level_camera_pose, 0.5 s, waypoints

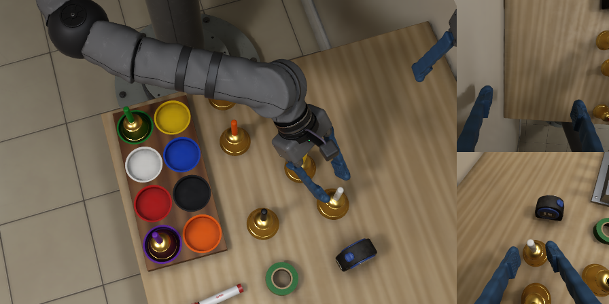R 158 1092 308, 44 80 -41, -68 0 -73, 42. L 367 957 481, 1 100 0, -98 0 -19, 124. Camera 1199, -3 95 32, 100 3 0
R539773327544580459432500427042 L592739370501600500402500481124

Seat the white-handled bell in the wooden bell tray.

R543782324544580459432500427042
